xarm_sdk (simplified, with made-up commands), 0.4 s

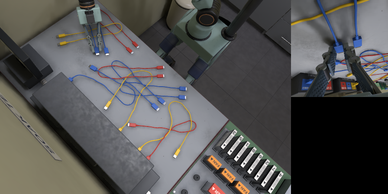R 538 -255 852, 29 49 -82, -87 50 0, 19. Base. Camera 851 229 1786, -31 -15 -94, -69 71 12
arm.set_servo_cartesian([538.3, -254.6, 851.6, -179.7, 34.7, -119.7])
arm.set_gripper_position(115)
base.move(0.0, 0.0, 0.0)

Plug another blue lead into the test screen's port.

arm.set_servo_cartesian([550.9, -290.3, 890.7, -179.8, 35.0, -131.3])
arm.set_gripper_position(0)
base.move(-0.1, 0.1, 0.0)
